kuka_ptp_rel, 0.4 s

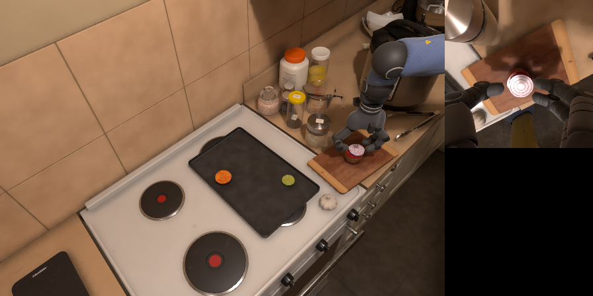R joints 131 65 -131 116 -80 12 -95, 632 -487 982, 1 0 -100, -62 -78 -1, 51, tips 0 -38 161, 15 36 162, -15 36 163. Torso joints 651. Base. Camera 371 253 1836, 52 -39 -76, -68 -73 -10

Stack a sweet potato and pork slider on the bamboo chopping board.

PTP_REL {A1 1.38, A2 -0.10, A3 1.13, A4 -0.23, A5 -1.99, A6 1.57, A7 -0.29}
GRIP(51.8)
